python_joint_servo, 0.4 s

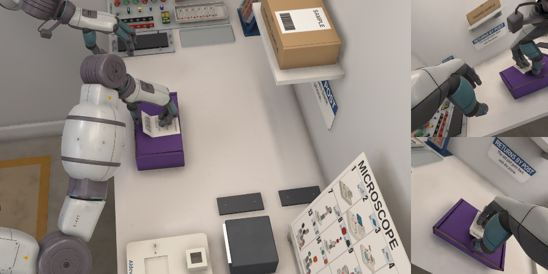R joints 91 10 -53 103 27 -108 56, 738 116 85, -7 0 -100, 100 4 -7, 41, tips 23 23 152, 30 85 153, 6 84 153. L joints 84 80 -47 135 46 -63 63, 657 320 153, 27 -8 -96, -96 -3 -27, 59, tips 21 -19 153, 30 -98 155, 6 -98 155. Torso joints 327. Base. Camera 759 -731 1132, 9 59 -81, 99 -15 0
right.servo_j([1.580, 0.168, -0.917, 1.803, 0.468, -1.884, 0.978])
right.gripper.move(0.041)
right.move_thumb(0.023, 0.023, 0.152)
right.move_index(0.030, 0.085, 0.153)
right.move_middle(0.006, 0.084, 0.153)
left.servo_j([1.461, 1.404, -0.819, 2.356, 0.797, -1.100, 1.099])
left.gripper.move(0.059)
left.move_thumb(0.021, -0.019, 0.153)
left.move_index(0.030, -0.098, 0.155)
left.move_middle(0.006, -0.098, 0.155)
torso.move(0.327)
base.move(0.000, 0.000, 0.000)

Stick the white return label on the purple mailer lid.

right.servo_j([1.616, 0.177, -0.936, 1.783, 0.553, -1.905, 1.012])
right.gripper.move(0.083)
right.move_thumb(0.022, 0.012, 0.153)
right.move_index(0.030, 0.117, 0.152)
right.move_middle(0.006, 0.111, 0.153)
left.servo_j([1.460, 1.403, -0.819, 2.355, 0.797, -1.100, 1.099])
left.gripper.move(0.058)
left.move_index(0.030, -0.097, 0.155)
left.move_middle(0.006, -0.097, 0.155)
